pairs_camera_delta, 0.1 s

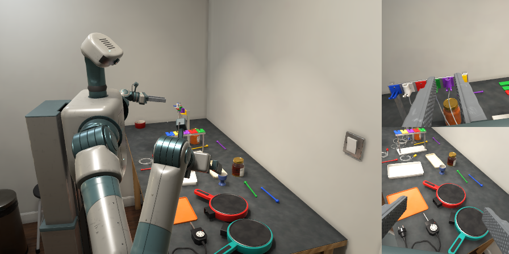R 19 121 911, 24 24 94, 96 12 -27, 128. L -184 -182 1997, 94 8 33, 29 32 -90, 32. Base. Camera 836, 0 -94 -33

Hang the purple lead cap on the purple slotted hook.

done
